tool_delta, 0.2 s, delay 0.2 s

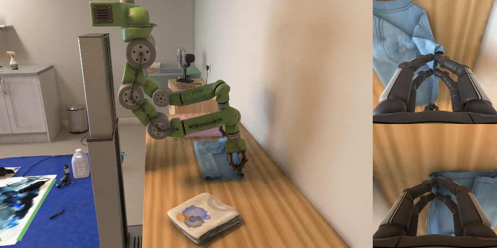R 237 640 1197, 21 98 2, -98 21 -6, 0, tips 19 -1 146, 18 8 146, -18 9 147, -18 -7 147. L 223 585 1474, 19 98 1, 98 -20 4, 0, tips 18 5 147, 18 -9 147, -18 -9 147, -18 5 148. Base. Camera 688, 0 34 94, 100 1 0

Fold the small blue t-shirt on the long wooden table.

R500514498514501500501t500533475i500454463m500452461r500548458 L500463498487499477500t500464474i500549459m500548460r500450456 B500500500
